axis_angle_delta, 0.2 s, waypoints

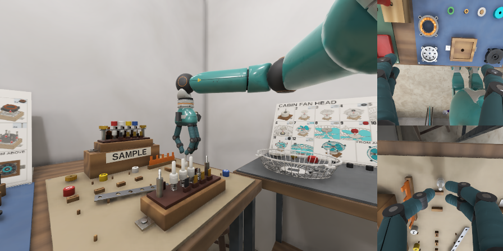R 521 -422 60, 1 1 -100, -100 -9 -1, 15, tips 0 -17 145, 12 16 147, -12 16 146. L 423 285 272, 0 0 -100, 0 -100 0, 126, tips 0 75 145, 12 -74 147, -12 -74 147. Base. Head -46 1. Camera 159 -65 158, 70 -72 -2, -72 -70 0

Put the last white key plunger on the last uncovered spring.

right position: 0.1 0.0 -1.3; gripper: 1.9; thumb: 0.0 -0.2 0.0; index: 0.0 0.2 0.0; middle: 0.0 0.2 0.0
left position: 0.0 0.0 0.0
base: 0.0 0.0 0.0
head: 0.1 0.1
